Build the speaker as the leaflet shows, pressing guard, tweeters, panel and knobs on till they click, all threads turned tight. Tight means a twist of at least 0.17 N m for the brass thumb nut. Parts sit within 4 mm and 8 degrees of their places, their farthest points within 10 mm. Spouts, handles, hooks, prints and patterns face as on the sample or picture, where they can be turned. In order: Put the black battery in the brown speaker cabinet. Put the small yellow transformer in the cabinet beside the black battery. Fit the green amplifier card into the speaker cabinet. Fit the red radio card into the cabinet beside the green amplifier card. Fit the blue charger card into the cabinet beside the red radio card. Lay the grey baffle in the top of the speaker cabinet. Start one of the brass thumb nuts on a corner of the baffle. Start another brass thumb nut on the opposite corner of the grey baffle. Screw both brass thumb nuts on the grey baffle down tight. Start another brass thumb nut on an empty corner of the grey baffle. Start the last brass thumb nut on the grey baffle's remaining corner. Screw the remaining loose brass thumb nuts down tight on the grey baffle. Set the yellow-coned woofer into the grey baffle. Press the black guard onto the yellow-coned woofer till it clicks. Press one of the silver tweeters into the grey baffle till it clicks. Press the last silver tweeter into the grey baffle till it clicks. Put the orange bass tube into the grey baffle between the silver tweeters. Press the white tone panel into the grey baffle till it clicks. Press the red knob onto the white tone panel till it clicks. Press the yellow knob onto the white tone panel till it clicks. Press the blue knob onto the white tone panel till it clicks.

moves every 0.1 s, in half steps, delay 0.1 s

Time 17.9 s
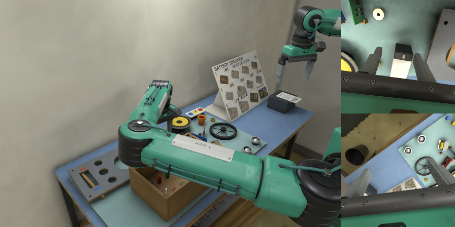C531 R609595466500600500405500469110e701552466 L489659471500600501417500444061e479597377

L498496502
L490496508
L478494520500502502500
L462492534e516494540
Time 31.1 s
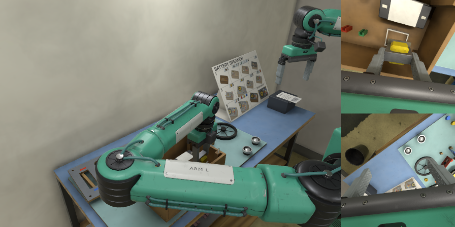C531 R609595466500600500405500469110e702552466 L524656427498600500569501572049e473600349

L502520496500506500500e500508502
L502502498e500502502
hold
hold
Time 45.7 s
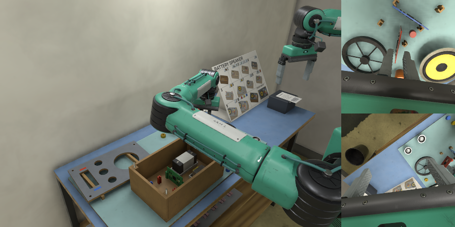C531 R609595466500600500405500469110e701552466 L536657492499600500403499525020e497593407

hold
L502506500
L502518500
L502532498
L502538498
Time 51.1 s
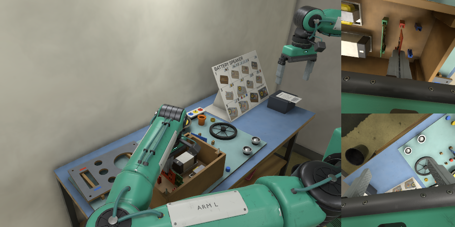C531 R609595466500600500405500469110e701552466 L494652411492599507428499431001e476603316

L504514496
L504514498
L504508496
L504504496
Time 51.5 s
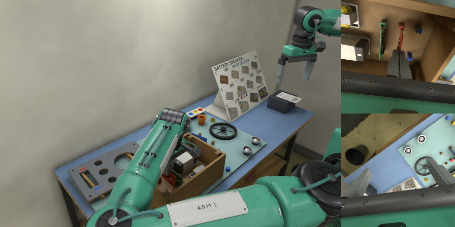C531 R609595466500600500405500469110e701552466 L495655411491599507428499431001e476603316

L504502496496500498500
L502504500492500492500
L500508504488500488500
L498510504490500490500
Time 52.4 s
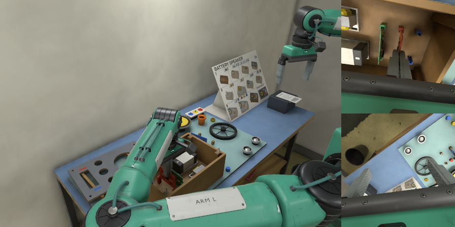C531 R609595466500600500405500469110e701552466 L494656411499600499428499431001e475602320

L500528500
L500538500
L500546500
L500552498
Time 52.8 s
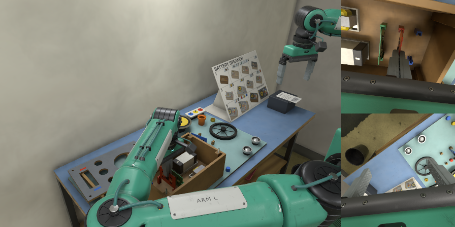C531 R610595466500600500405500469110e701552466 L494656411500600498427499431001e475602321

L500552498
hold
hold
hold
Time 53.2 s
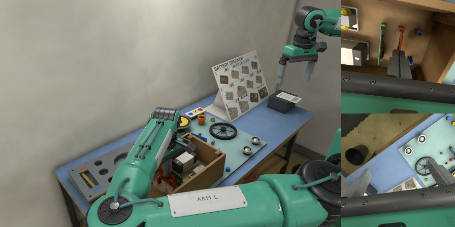C531 R610595466500600500405500469110e701553466 L494657411500600497428498431001e475602322

L502536494
L504522494
L504502494
L504484494
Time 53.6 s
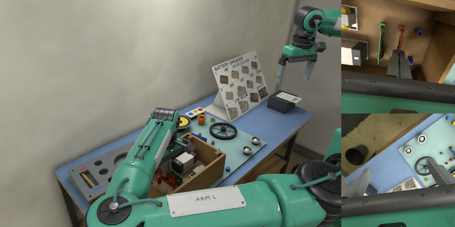C531 R609596467500600500405500469110e701553466 L494657412500600498428498431001e475603321

L504468496508500506500
L506460498510500508500
L506468498512500510500
L504480496512500512500
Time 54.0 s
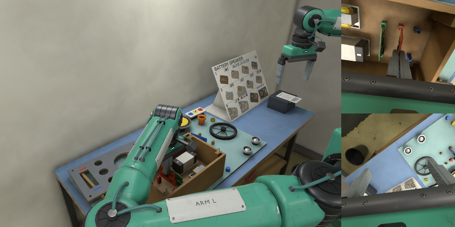C531 R609595466500600500405500469110e701552466 L494651411496600503428499431001e476603318

L502490498508500508500
L502496498504500504500
hold
hold
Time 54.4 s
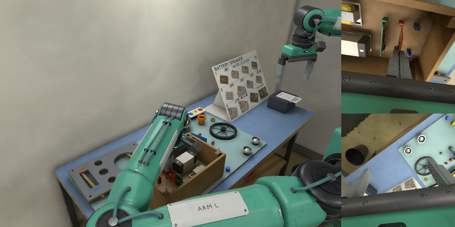C531 R609595466500600500405500469110e701552466 L494650410491599508428499430001e476603316

L504508500
L504518500
L502522498
L502518498
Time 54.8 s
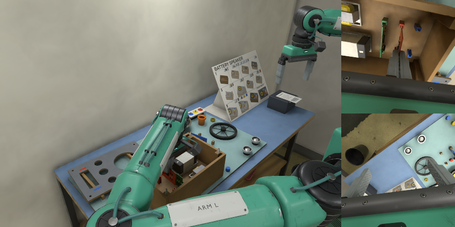C531 R609595466500600500405500469110e701552466 L494652411491599508428499431001e476603316

L504512498
L506506496
L506504496498498498500
L504504498494498494500
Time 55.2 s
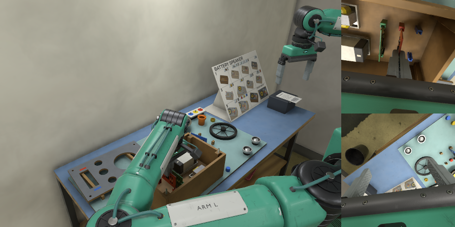C531 R609595466500600500405500469110e701552466 L495655410491599508428499430001e476603316

L500506502490500490500
L496508504488500490500
L498504502492500494500
hold
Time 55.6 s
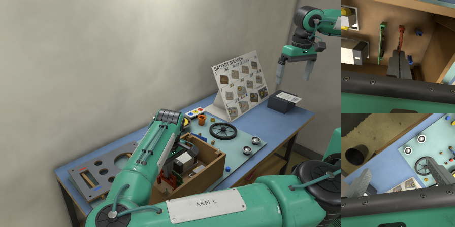C531 R609595466500600500405500469110e701552466 L494657411497600500429498430001e475603320

hold
L502506498
L502514498
L502524500
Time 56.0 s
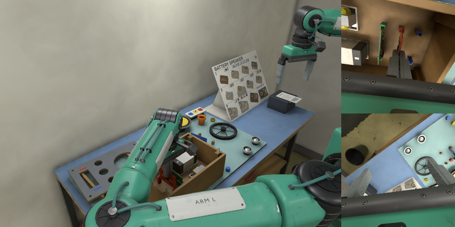C531 R609595466500600500405500469110e701552466 L494657411498600500428498430001e475603320

L502534500
L500542500
L500548498
hold
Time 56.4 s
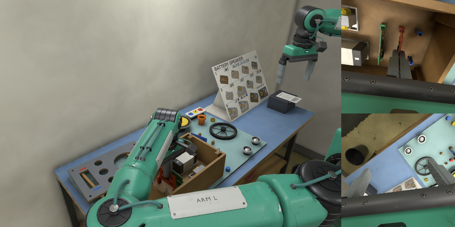C531 R610595466500600500405500469110e701552466 L494657411499600498428498431001e475602321

hold
hold
hold
L502532496
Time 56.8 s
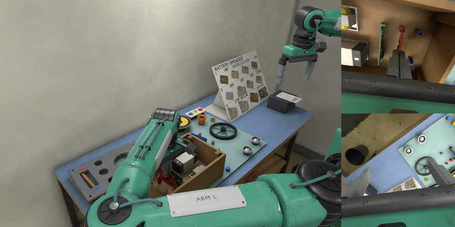C531 R609595466500600500405500469110e701553466 L494657412500600497428498431001e475602322

L502520494
L502500496
L502482496
L504466496508500506500
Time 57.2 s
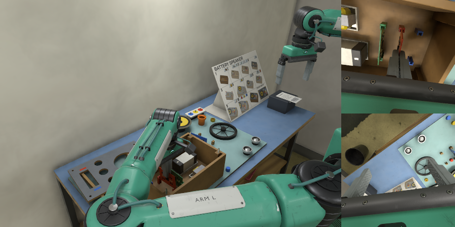C531 R609596467500600500405500469110e701553466 L494657411499600498428498430001e475603321

L506460496510500508500
L504468496512500510500
L504480498512500512500
L502490498508500508500
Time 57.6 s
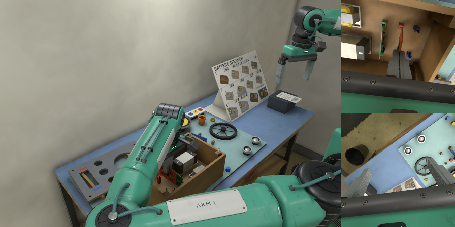C531 R609595466500600500405500469110e701552466 L494650411493600505428499430001e476603317

hold
L502498500
hold
hold
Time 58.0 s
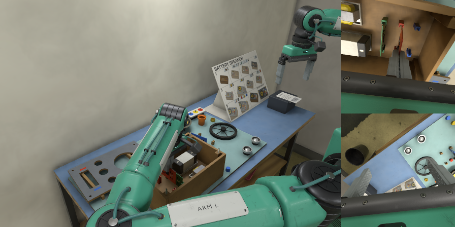C531 R609595466500600500405500469110e701552466 L494650411491599508428499430001e476603316

L502504500504500502500
L502508500506500506500
L502510500506500506500
L500510500506500506500
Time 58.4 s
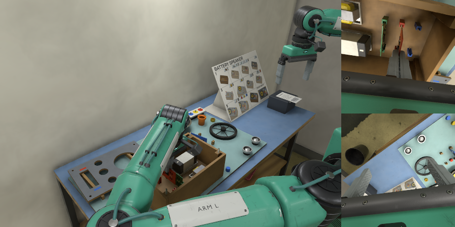C531 R609595466500600500405500469110e701552466 L494651411488599510428499430001e476603315

L500512500506500506500
L500512500506500506500
L502514500
L502514498
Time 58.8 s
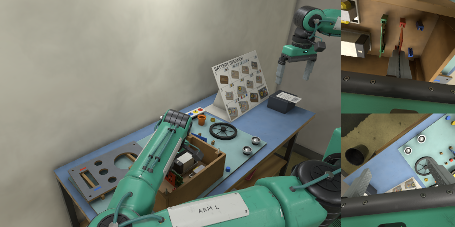C531 R609595466500600500405500469110e701552466 L494654411485598514428499430001e477604314

L504512498
L506506496
L506504496498500498500
L504504498494498494500
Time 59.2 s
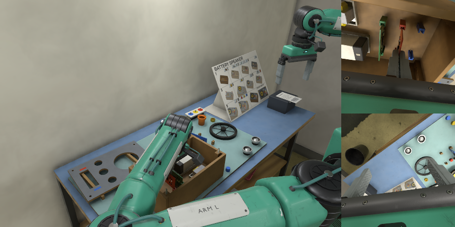C531 R609595466500600500405500469110e701552466 L494657411485598514428499430001e477604313

L500506502490498490500
L500508502488500490500
L500504502
L502500500498500498500
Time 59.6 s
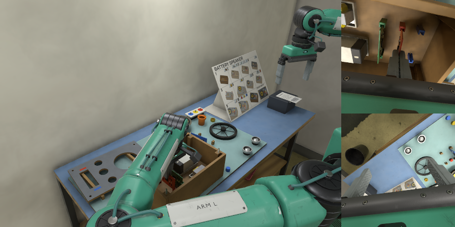C531 R609595466500600500405500469110e701552466 L494658411491599507428498430001e476603317

hold
hold
L502506500
L502512500
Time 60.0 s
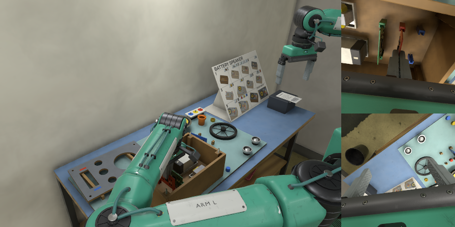C531 R609595466500600500405500469110e701552466 L494659411491599507429498430001e476603317

L502518500
L502520500
L502518498
L502514500
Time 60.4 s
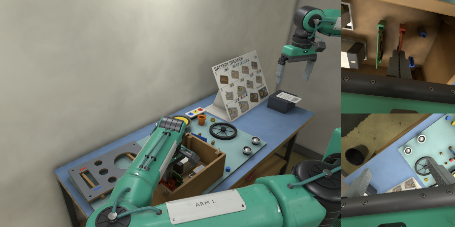C531 R609595466500600500405500469110e701552466 L494663412491599507428498430001e476604317

L502508500
hold
hold
L502504498500500498510
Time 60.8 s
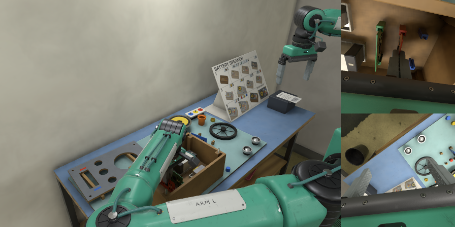C531 R609595466500600500405500469110e701552466 L494664412491599507428498430001e476604317

hold
L502502500500500500500
hold
L504494498
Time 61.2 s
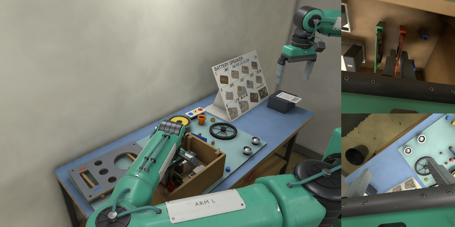C531 R609595466500600500405500469110e701552466 L494665412492599507428499430011e476604317

L502480498
L502462500
L508446512500496500500
L518438526498494498500
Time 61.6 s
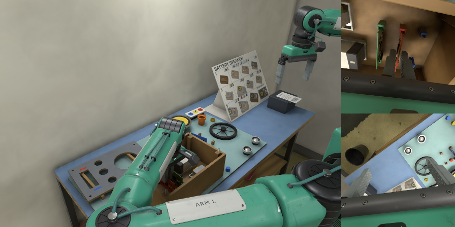C531 R609595466500600500405500469110e701552466 L494660412492599507429499430011e476603318

L530438550496492498500
L540442572496492498500e485470596
L545450584498492498500
L545456588500494498509
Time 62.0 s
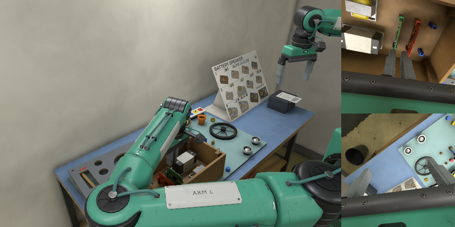C531 R609595466500600500405500469110e701552466 L500647424493600505433499426011e473598337

L547464588498494498500
L549468590498494498500
L549476590500494498500
L551482592500494498500e523478608
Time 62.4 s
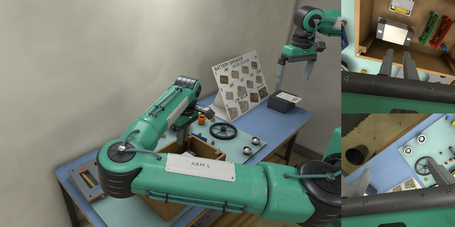C531 R609595466500600500405500469110e701552466 L510640444494600503436499423020e475593360

L551492592500494498500e529478606
L551500594500494498500
L547516590500494496500
L545534584500494496500
